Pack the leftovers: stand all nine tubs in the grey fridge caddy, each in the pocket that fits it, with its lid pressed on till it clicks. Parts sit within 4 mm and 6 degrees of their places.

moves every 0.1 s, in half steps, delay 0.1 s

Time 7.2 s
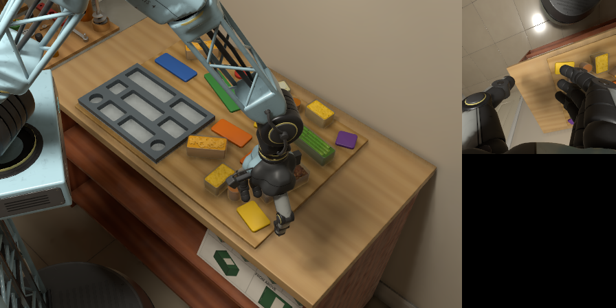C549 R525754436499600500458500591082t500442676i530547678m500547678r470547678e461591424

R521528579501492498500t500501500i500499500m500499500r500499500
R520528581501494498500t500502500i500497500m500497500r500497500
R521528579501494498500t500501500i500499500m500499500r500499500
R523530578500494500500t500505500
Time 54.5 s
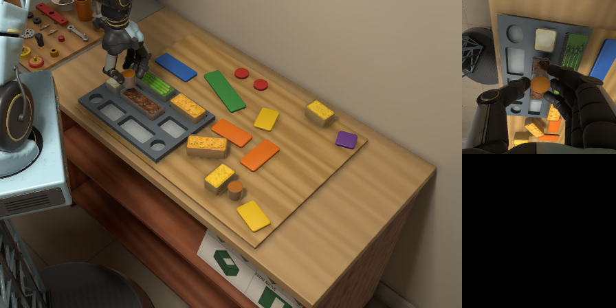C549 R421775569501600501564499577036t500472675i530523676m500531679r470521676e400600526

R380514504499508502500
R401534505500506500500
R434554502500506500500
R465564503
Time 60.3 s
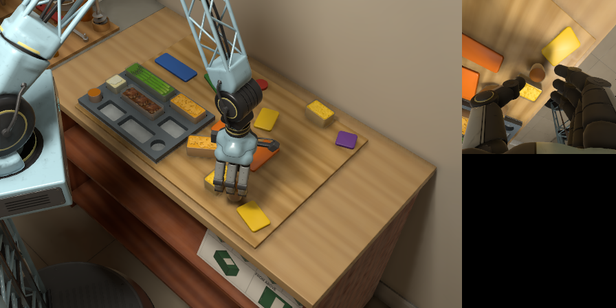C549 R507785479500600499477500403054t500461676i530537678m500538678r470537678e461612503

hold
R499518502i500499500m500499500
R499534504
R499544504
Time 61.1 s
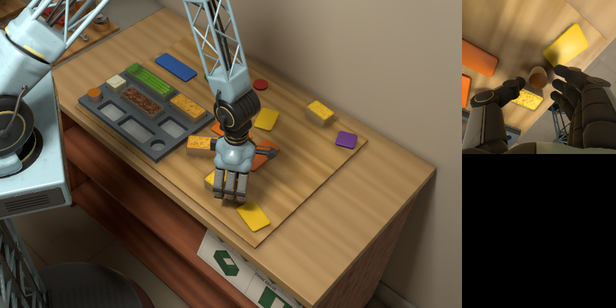C549 R507794480500600499477499403053t500461676i530536678m500537678r470537678e468618502

hold
hold
hold
hold
Rt500503500i500497500m500497500r500496500
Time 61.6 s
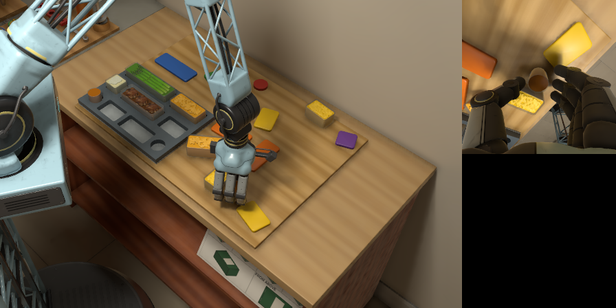C549 R507795480500600499477499403053t500461676i530536678m500537678r470537678e469619501

Rt500506500i500493500m500493500r500493500
Rt500510500i500490500m500490500r500490500
Rt500504500i500499500m500499500r500499500
Rt500503500i500499500m500499500r500498500
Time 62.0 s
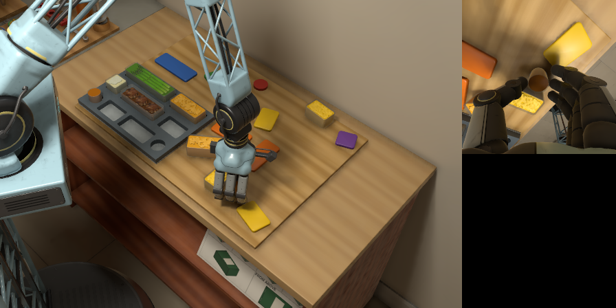C549 R507795480500600499477499403040t500467676i530529678m500530678r470530678e469619501

Rt500505498i500498499m500497499r500498499
Rt500509498i500495499m500494499r500495499
Rt500509498i500495499r500495499
R501498498m500493498
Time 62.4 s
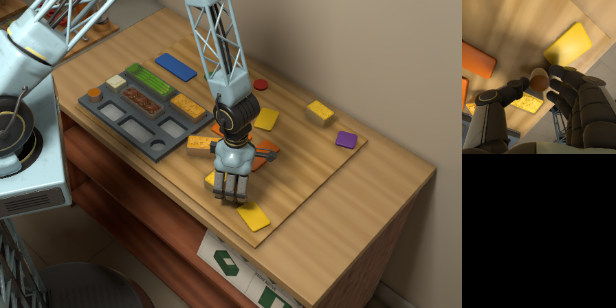C549 R507795480500600499477499403037t500471675i530526677m500531678r470526677e469619501

Ri500497499m500491498r500497499
R500482500t500506499i500497500m500490498r500497500
R500454500
R495426502500494500500t500507498
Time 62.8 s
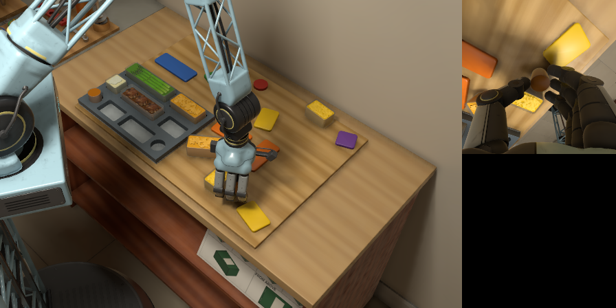C549 R507792480501600499477500403037t500471675i530523677m500531678r470523677e466616502

R487416506499484502500i500499500m500489498r500499500
R477424517499470502500
R462444531499454502500
R442466543498434499500
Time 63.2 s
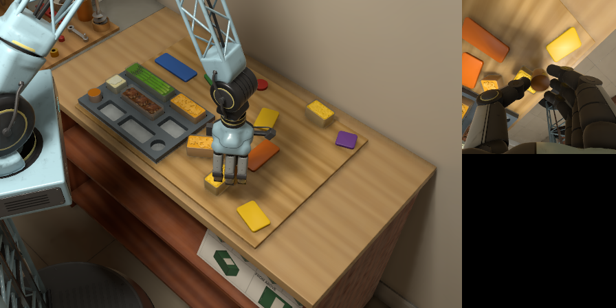C549 R503777483500600500496500400037t500472675i530523677m500531679r470523677e454604502

R430484554498414499500
R425496556500404500500e469470485
R426500554499400502500e478476484
R429500551499400502500e483480483
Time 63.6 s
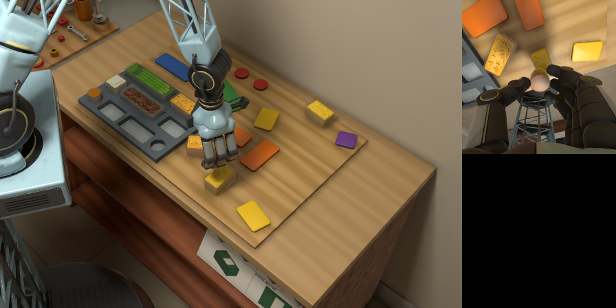C549 R488775494501600499557499418037t500472675i530523677m500531679r470523677e447598499

R433498551500398500500e486480485
R431500550500400500500e487486489
R433500551500400500500e485488495
R431500550499400502500
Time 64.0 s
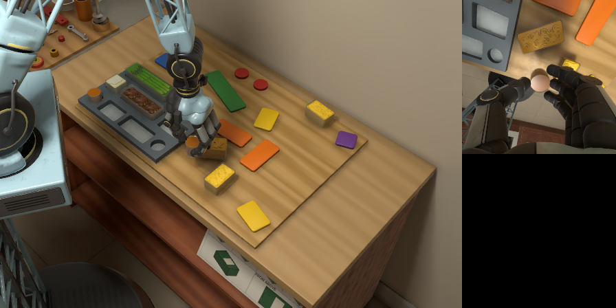C549 R474775504502600499597498475037t500472675i530523677m500531679r470523677e443594497

R431500552499400502500
R426502554501402503500
R425504556502406501500
R431514550502418501500
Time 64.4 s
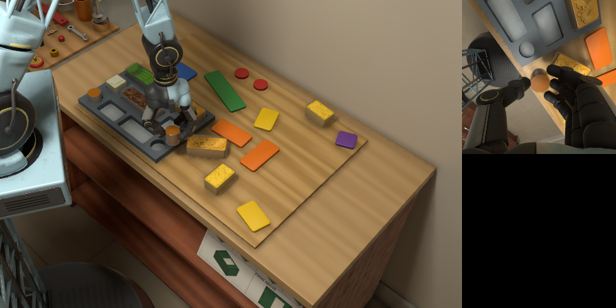C549 R462775513501600500594499535037t500472675i530523677m500531679r470522677e439593499

R443532541500434500500
R462550529500454500500
R479560516500474500500
R492550506502488501500
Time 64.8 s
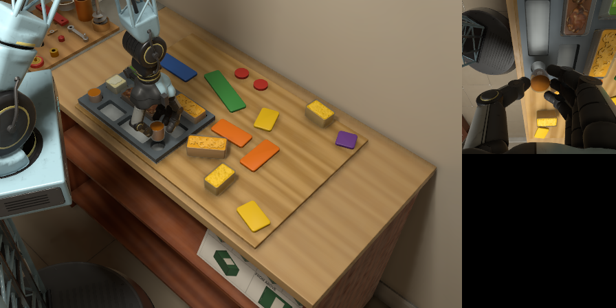C549 R451784521502600500569499572037t500472675i530523677m500531679r470522677e439600510

R497526501
hold
hold
hold
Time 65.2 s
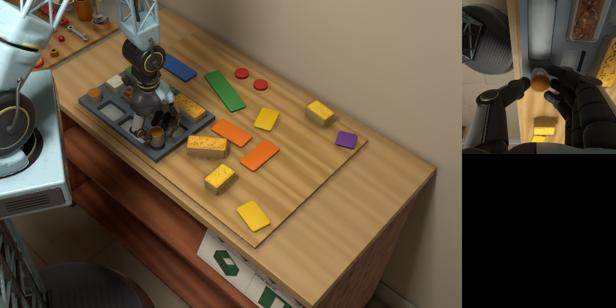C549 R451787522501600501568498573037t500472675i530523677m500531679r470522677e442603511

R501500498
hold
Rt500507499i500499500m500488497r500499500
hold
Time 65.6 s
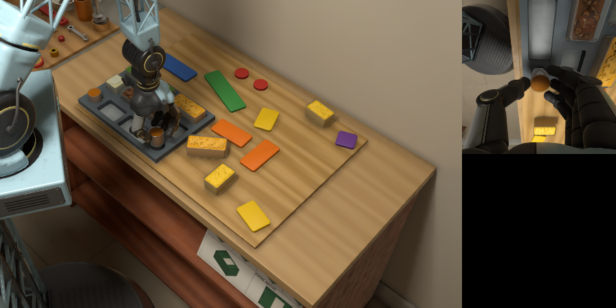C549 R451788521501600501568498573037t500472675i530522677m500531679r470522677e443603511

hold
R499506496
R501514492501500498500
R501522492
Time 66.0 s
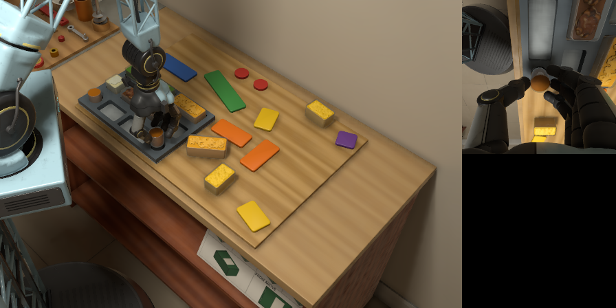C549 R451788521501600501568498573037t500471676i530522677m500531679r470522677e443604511

R501526498t500508498i500499500m500487497r500499500
R498526499
R500522500
R500512500
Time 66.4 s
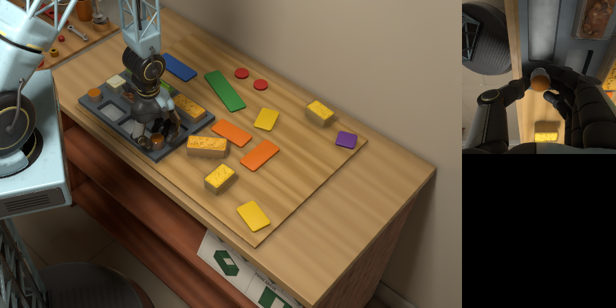C549 R451793520502600502568497573037t500472676i530521677m500531679r470521677e446608514

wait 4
Rt500504499m500493499
R500500500t500500499m500499500
R500498500t500499500i500501500m500501500r500501500
R500496500
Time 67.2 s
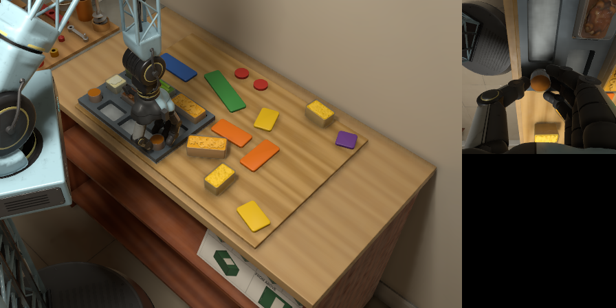C549 R451794520502600502568497573039t500470676i530521677m500532679r470521677e447609514

R500488500t500499500i500502500m500501500r500502500
R501478498t500499500i500502500m500501500r500502500
R504460499500498500500t500495500i500506500m500505499r500506500
R513448500500494500500t500492500i500512501m500507499r500512501
